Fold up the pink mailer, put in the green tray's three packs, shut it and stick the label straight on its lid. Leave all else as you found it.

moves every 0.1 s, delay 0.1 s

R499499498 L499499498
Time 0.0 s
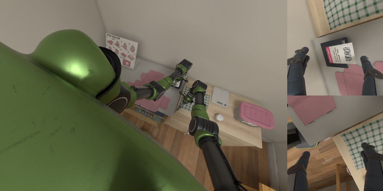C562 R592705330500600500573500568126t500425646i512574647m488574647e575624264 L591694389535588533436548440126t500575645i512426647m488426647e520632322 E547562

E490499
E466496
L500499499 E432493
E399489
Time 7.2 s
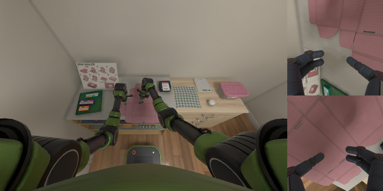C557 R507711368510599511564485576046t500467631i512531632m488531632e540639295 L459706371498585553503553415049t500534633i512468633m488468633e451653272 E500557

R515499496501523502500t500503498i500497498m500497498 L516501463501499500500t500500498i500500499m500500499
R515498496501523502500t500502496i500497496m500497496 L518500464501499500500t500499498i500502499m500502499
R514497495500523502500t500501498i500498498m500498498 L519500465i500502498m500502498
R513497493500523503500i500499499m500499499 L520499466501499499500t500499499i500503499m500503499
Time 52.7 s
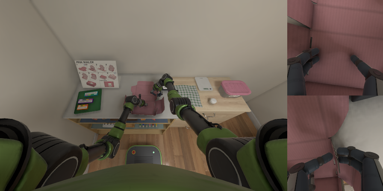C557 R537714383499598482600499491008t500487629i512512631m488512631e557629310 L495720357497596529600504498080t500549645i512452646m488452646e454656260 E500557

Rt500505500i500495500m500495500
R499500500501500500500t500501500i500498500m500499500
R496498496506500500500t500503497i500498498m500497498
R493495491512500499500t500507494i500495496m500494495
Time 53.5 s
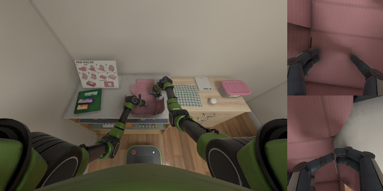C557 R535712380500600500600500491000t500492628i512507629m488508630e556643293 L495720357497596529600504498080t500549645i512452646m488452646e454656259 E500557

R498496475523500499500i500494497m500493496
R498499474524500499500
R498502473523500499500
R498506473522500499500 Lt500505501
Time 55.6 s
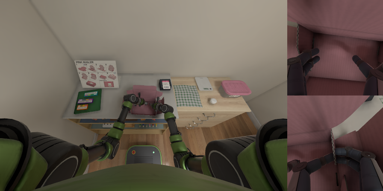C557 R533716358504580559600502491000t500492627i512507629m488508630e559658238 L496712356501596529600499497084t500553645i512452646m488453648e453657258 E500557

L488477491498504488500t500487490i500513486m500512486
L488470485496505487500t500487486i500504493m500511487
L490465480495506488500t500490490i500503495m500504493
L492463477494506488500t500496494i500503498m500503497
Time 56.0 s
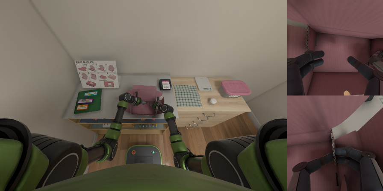C557 R533716358504580559600502491000t500492627i512507629m488508630e559658239 L493706354514595527599487493052t500537635i512468633m488467634e451657255 E500557

L488471479494505488500t500501500i500500499m500499500
L481483484495505488500t500495498i500504499m500505498
Rt500508496m500491493 L475496490497504489500t500501500i500501500m500499500
L473505494498503490500t500496498i500505499m500502499
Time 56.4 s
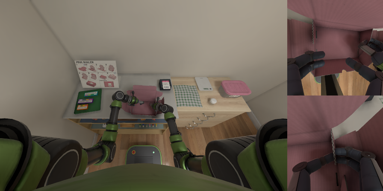C557 R533716358504580559600502491000t500492627i512507629m488508630e559658239 L489696347529594519595473489045t500532630i512470631m488469631e449657253 E500557

L479513497499501493500t500499500i500501500
L488519499t500499500i500499500m500501500
L497519504500500499500
L503517509i500499500
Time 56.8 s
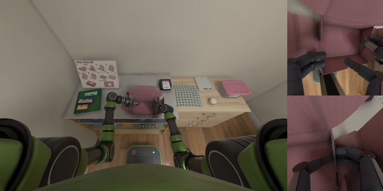C557 R533716358504580559600502491000t500492628i512507629m488508630e559658239 L482699346539591517592463487041t500529629i512472630m488471630e448658252 E500557

L505513514
L506512517
Ri500495499m500490493 L507513518
L507514517
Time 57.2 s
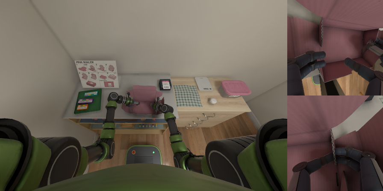C557 R533716358504580559600502491000t500492628i512507629m488508630e559658239 L483704350539591517592463487041t500530629i512471630m488472630e448657257 E500557

L507515514
L507515510
L510512505m500499501
L512508501m500497501
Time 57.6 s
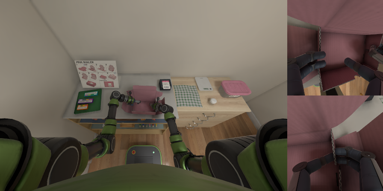C557 R533716358504580559600502491000t500492628i512507629m488508630e559658239 L485708355538591517592464487040t500530629i512471630m488473630e448656262 E500557

L511506500
Li500496503m500496502
Li500495504
Rt500507497m500490492 L502505499i500493504
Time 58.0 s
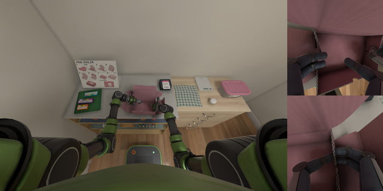C557 R533716359504580560600502491000t500492628i512507630m488508630e559658239 L488709357538591518593464487039t500530629i512475628m488472630e449656264 E500557

Li500492504m500497502
Li500491505
Li500491505
Rt500504498i500497499m500494496 Li500490505m500498502
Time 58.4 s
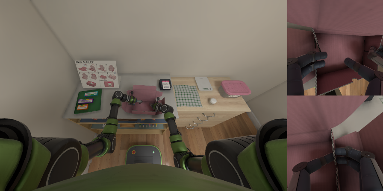C557 R533716359504580560600502491000t500492628i512507630m488508630e559658240 L488709357537591518593465487040t500530629i512475629m488470631e449656264 E500557

Rt500501500i500499500m500499500 Li500490505
Rt500499500i500501500m500501500 Li500489505
Rt500497500i500503500m500503500 Li500488505
Rt500496500i500504500m500504500 Lm500499501
Rt500494500i500507500m500506500 Li500487505
Rt500492501i500508501m500507500
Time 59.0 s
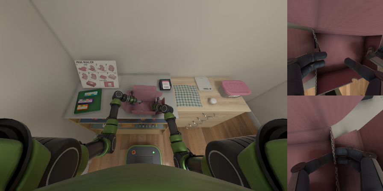C557 R533717358504581559600502491004t500489628i512509630m488510630e559658239 L488709357537591518593465487041t500530629i512474629m488470631e449656263 E500557

Rt500494501m500506500 Li500486506m500500501
hold
Ri500502500 Li500486506
R500495500498500500500 Lm500500499
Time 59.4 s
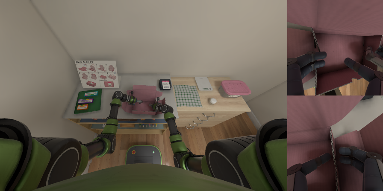C557 R533717358504581559600502491018t500482629i512517630m488517630e559658240 L488709357537591518593465487041t500530629i512473630m488470632e449656263 E500557

R499483499494500500500 Li500485505
R500471497491499501500
R500462495489499504500 Li500485506
R502461493488498508500
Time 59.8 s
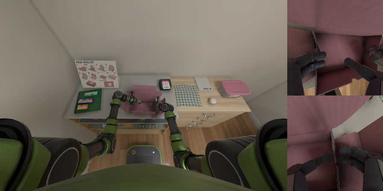C557 R533713358503584555600502491019t500481629i512518630m488518630e559658241 L488709357537591518593465487041t500530629i512472630m488471631e449656263 E500557

R503464493490497512500 Li500485506
R504468493492497516500
R504472493494497518500
R511476494495497519500
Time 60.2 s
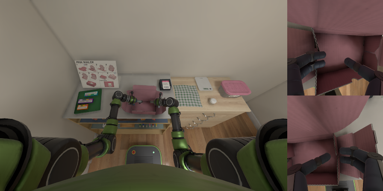C557 R534701355491589545599513493019t500481629i512518630m488518630e559658243 L488708357537591519593465487041t500530629i512472630m488471631e449656263 E500557

R526485495497498520500
R541492497498500520500
R551497497499501520500
R554501498499501520500 Lm500501500
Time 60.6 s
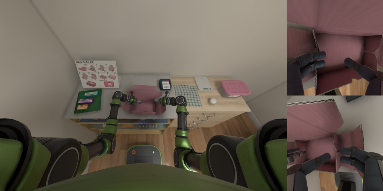C557 R540694353470586540593535495019t500481629i512518630m488518630e559658245 L488708357537591519593465487041t500530629i512471631m488471631e449656263 E500557

R554509497500500519500
R550519498501499516500
R539534499501499511500
R526545500501499507500
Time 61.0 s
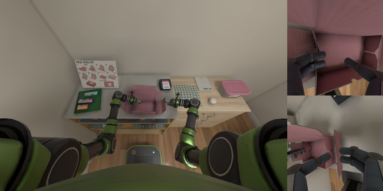C557 R558696352451577540583556494019t500481629i512518630m488518630e563658251 L488708357537591519593465487041t500530629i512471631m488471631e449656263 E500557

R513554500501499504500
R505550500 Lm500499500
R501534499
hold
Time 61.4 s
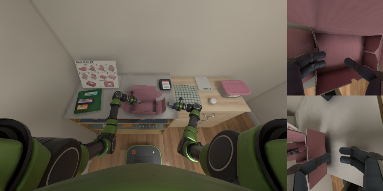C557 R565712352445573541578562497019t500481629i512518630m488518630e567656258 L488708356537591519593465487041t500530629i512471631m488472631e448656263 E500557

Li500485506
hold
hold
R499500501
R498500501
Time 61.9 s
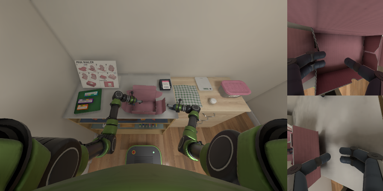C557 R565716352445573541579561496019t500481629i512518630m488518630e568656259 L488708357537591519593465487041t500530629i512471631m488471630e449656263 E500557

R489501502
R476502502500499500500 Lm500500501
R466502502500498500500
R461499502500496501500
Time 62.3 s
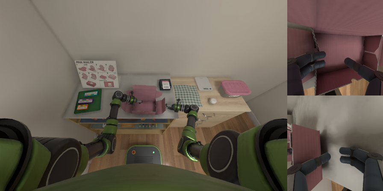C557 R560716352445573541579561497019t500481629i512518630m488518630e567656258 L488708357537591519593465487041t500530629i512471631m488471631e448656263 E500557

R462494503501494503500 Li500485505
R464487504502491506500t500497500i500503500m500503500
R469484505502490507500t500495500i500504500m500504500
R474482506502489507500i500503500m500503500 Lm500499500
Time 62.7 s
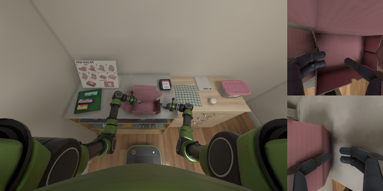C557 R548714353439570537576564503022t500480629i512519630m488519630e565657258 L488708357537591519593465487041t500530629i512471631m488472631e449656263 E500557

R477484506501491505500t500493501i500504500m500504500
R478485506501492503500t500494501 Li500486505
R476490506500495499500t500491501i500505500m500505500
R473495506500496495500t500492501
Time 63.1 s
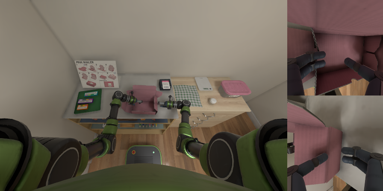C557 R540708355432566531572568512031t500475629i512523631m488523630e565656262 L488708356537591519593465487042t500530629i512471631m488471631e448656263 E500557

R472501503501499489500
R473504501504502485500
R478506500508504482500 Li500488504
R485506502511506482500
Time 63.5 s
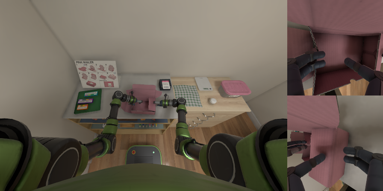C557 R532708356440573532580559514040t500469629i512526631m488526630e562656260 L488708357537591519593466487042t500530629i512470631m488471631e448656263 E500557

R492507504513507483500t500500501
R497507506514508484500t500498500i500498500m500498500 Li500489504m500499500
R500508506515508485500t500502500m500499500
R501507507515509485500t500505498i500497499m500498499
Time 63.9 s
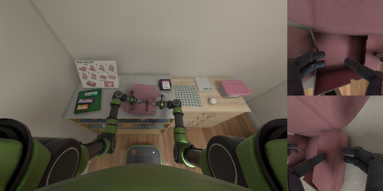C557 R529710357458578547590540515042t500467630i512526631m488526630e560658251 L488708357537591519593465486042t500530629i512470631m488471630e449656263 E500557

R502508507515510485500m500498499 Li500490504
R503508507515510486500
R503508506515510487500t500503500i500499500m500498500
R504508507514510488500t500503500i500499500 Lm500499501
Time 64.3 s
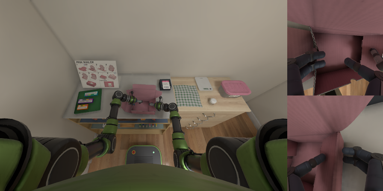C557 R530712360476574563597523510036t500470628i512524630m488524630e559658243 L488708357537591519593465486042t500530629i512470631m488471630e449656263 E500557

R504507506513510489500i500499500 Li500491504
R505507505511509490500t500503500i500498500m500499500
R505507504508508491500t500503500m500498500
R506507503504507493500t500503500i500498500m500498500 Li500491504
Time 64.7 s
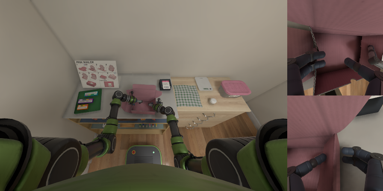C557 R532714362492566575600510502033t500472628i512522630m488522630e559658238 L488708357537591519593465486042t500530629i512470631m488471631e449656263 E500557

R504505502501505495500t500504499i500497499m500497499
R503503501500503498500t500504499i500497499m500497499 Li500491504
Rt500505499i500497499m500497499
Rt500505499i500497500m500497500 Li500491504
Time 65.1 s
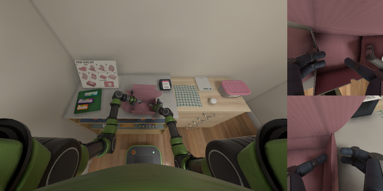C557 R533715362500564577600504497027t500475627i512519629m488519629e559658236 L488708357537591519593465486041t500530629i512471631m488471631e449656263 E500557

Rt500506499i500497500m500497500
Rt500507498i500497499m500497499
Rt500507498i500497499m500497499 Lm500498501
Rt500508497i500496499m500496499 Li500491503
